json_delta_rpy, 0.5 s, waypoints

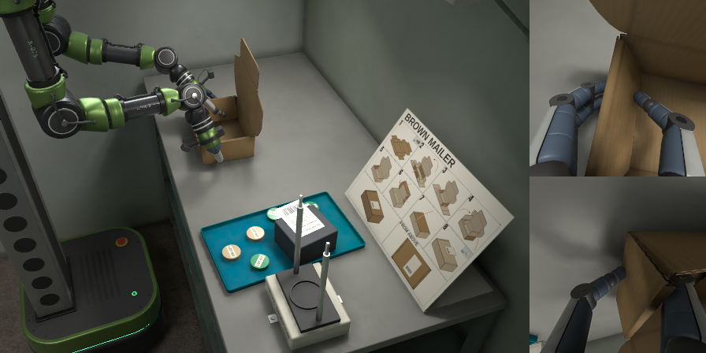R 494 -184 824, 29 20 -94, -8 98 19, 4, tips 0 4 143, 12 26 145, -12 24 144. L 567 54 841, 63 1 -78, 1 -100 0, 35, tips 0 31 145, 12 -21 147, -12 -23 147. Base. Camera 175 -1364 1814, 28 70 -66, 93 -37 0

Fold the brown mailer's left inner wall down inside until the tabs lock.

{"right": {"position": {"x": 0.3, "y": 1.7, "z": 0.5}, "rotation": {"roll": 0.3, "pitch": -0.1, "yaw": 0.3}, "grip": 0.00, "thumb": {"thumb_x": 0.0, "thumb_y": 12.3, "thumb_z": -6.8}, "index": {"index_x": 0.0, "index_y": -21.3, "index_z": -9.1}, "middle": {"middle_x": 0.0, "middle_y": -15.0, "middle_z": -6.4}}, "left": {"position": {"x": 3.6, "y": 16.3, "z": -12.9}, "rotation": {"roll": 0.1, "pitch": 0.2, "yaw": 0.0}, "grip": 0.00, "thumb": {"thumb_x": 0.0, "thumb_y": -31.4, "thumb_z": -10.9}, "index": {"index_x": 0.0, "index_y": 22.2, "index_z": -9.0}, "middle": {"middle_x": 0.0, "middle_y": 23.8, "middle_z": -9.8}}, "base": {"forward": 0.0, "left": 0.1, "turn_left": 0.0}}
